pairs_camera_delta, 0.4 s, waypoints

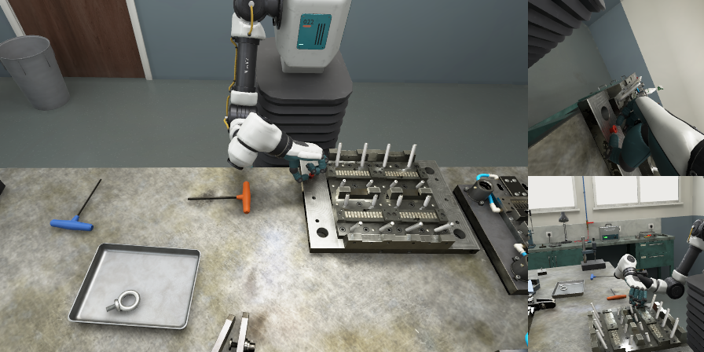R 133 7 880, 30 82 48, 90 -41 13, 8, tips 18 30 106, 18 64 107, 6 43 72, -10 40 64, -21 40 57. Camera 686, 5 -66 -75

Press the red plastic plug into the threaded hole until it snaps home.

position x=+0 y=-9 z=-11 grip=+1 thumb thumb_x=+0 thumb_y=+0 thumb_z=+0 index index_x=+0 index_y=+0 index_z=+0 middle middle_x=+0 middle_y=+0 middle_z=+2 ring ring_x=+0 ring_y=+0 ring_z=+2 little little_x=+0 little_y=-1 little_z=+1
